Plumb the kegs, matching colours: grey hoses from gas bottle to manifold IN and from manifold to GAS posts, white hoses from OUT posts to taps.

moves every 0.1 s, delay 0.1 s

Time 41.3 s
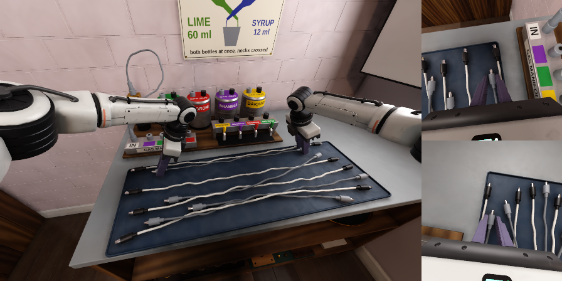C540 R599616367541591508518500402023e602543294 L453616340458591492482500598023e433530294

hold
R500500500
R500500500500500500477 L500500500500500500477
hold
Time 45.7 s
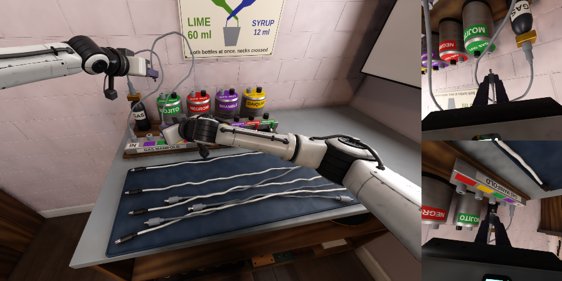C540 R455588372437541567427499432016e569561303 L446550409521541589403500522016e399519279

R490510516e483500501 L502522514
R492507512 L501523507
R494506508 L501520503
R496505505 L500515501
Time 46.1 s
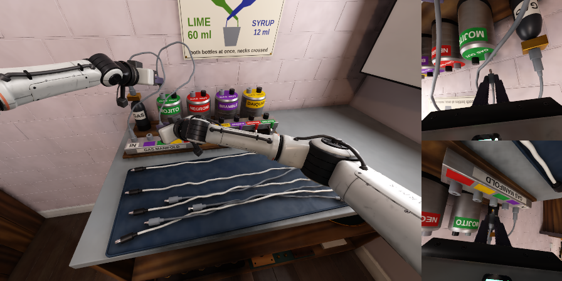C540 R450591378438541567427500432016e561562303 L447559414520541589403500522016e405525285

R499505503 L500509500
R500503501 L500505500
R500502500
R500501500 L500501500
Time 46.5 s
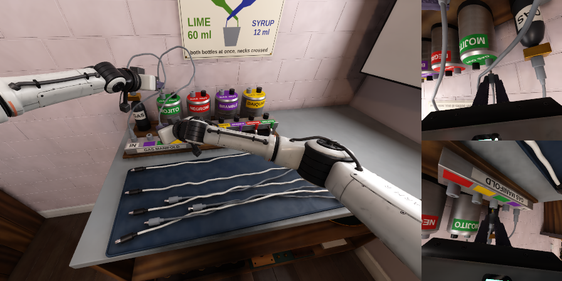C540 R449593379438541567427500432016e559562303 L447563414520541589402500522016e405527285

hold
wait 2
R500500501 L500501500
R499501502501500500500 L500503500
L500503500
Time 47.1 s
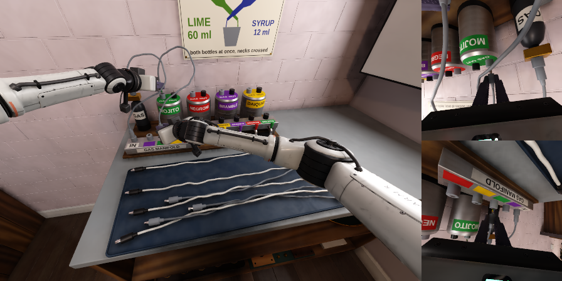C540 R449593380438541567426500432016e559562303 L447563414520541589402500522016e405527285

R500503500 L500503500
R500504500 L500504500
R501506500 L500506500499500500500
R501508500499500500500 L500509500498500500500
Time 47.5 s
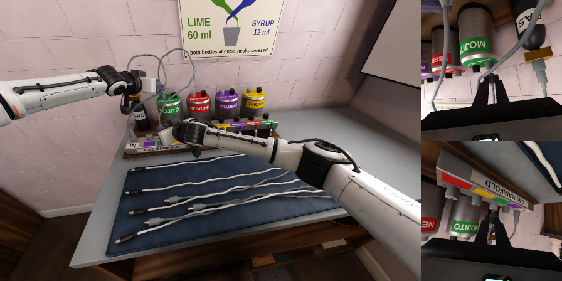C540 R449595380438540567427500432016e559563302 L447565414520541589402500522016e405528285

R501510500498500499500 L500512499
R501510500 L500513499
hold
hold
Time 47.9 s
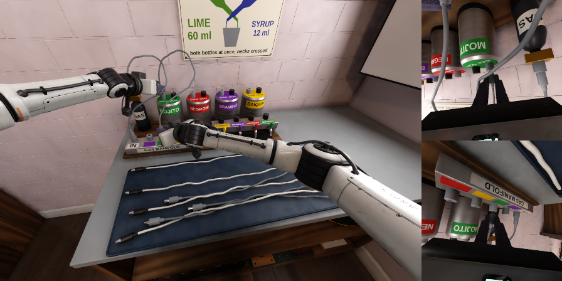C540 R449596380438540567427500432016e558565303 L447566415520540589403500522016e405530286

hold
R501508500 L500518499495500501500
L500523498494500501500
R501509500 L500528497494500501500e504502502
